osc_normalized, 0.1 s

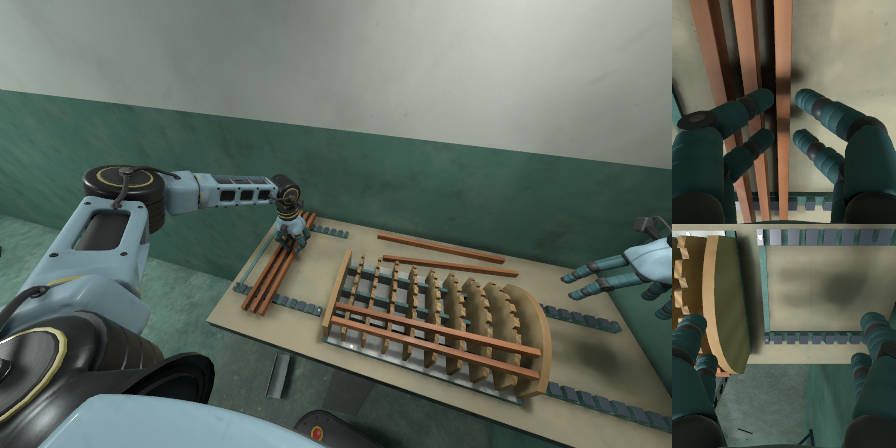R 532 -360 227, 0 0 -100, 14 -99 0, 112, tips 19 -66 131, 19 66 131, -19 66 131, -19 -66 131. L 510 356 49, 0 0 -100, 12 -99 0, 15, tips 19 16 131, 19 -15 131, -19 -16 131, -19 15 131. Base. Camera 129 34 620, 65 29 -70, 41 -91 0

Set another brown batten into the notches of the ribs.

[0.000, 0.000, 0.000, 0.000, 0.000, 0.000, -1.00, 0.000, 0.000, 0.000, 0.000, 0.000, 0.000, 0.000, 0.000, 0.000, 0.000, 0.000, 0.000, -0.002, 0.002, -0.021, 0.000, 0.000, 0.000, 0.73, 0.000, 0.000, 0.000, 0.000, 0.000, 0.000, 0.000, 0.000, 0.000, 0.000, 0.000, 0.000, 0.000, 0.000, 0.000]
